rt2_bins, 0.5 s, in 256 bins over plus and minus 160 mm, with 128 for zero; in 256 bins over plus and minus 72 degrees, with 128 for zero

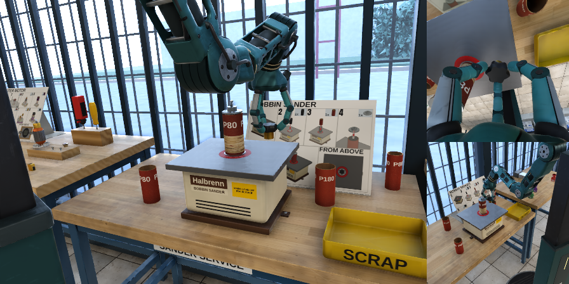R 531 125 973, -1 0 -100, -45 -89 0, 43, tips 0 -30 152, 26 15 153, -25 15 153. Base. Camera -119 -387 1168, 64 72 -27, 73 -68 -8

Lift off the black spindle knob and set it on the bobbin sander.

0 128 128 94 127 128 120 205 128 125 129 134 132 130 122 131 130 128 128 128
